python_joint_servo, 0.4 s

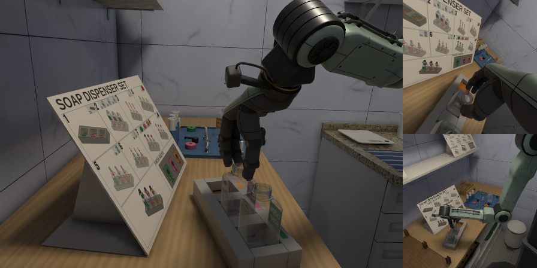R joints -56 6 93 -37 -107 96, 414 272 138, -1 0 -100, 65 -76 0, 43, tips 19 25 149, 30 87 150, 8 87 149, -14 48 78. Torso joints 834. Base. Camera 295 766 341, 36 -89 -28, -92 -39 4
arm.servo_j([-0.971, 0.113, 1.623, -0.647, -1.860, 1.675])
arm.gripper.move(0.043)
arm.move_thumb(0.019, 0.025, 0.149)
arm.move_index(0.030, 0.087, 0.150)
arm.move_middle(0.008, 0.087, 0.149)
arm.move_ring(-0.014, 0.048, 0.078)
torso.move(0.834)
base.move(0.000, 0.000, 0.000)

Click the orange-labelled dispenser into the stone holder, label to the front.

arm.servo_j([-0.874, 0.065, 1.808, -0.676, -1.913, 1.518])
arm.move_thumb(0.020, 0.025, 0.149)
arm.move_ring(-0.014, 0.048, 0.079)
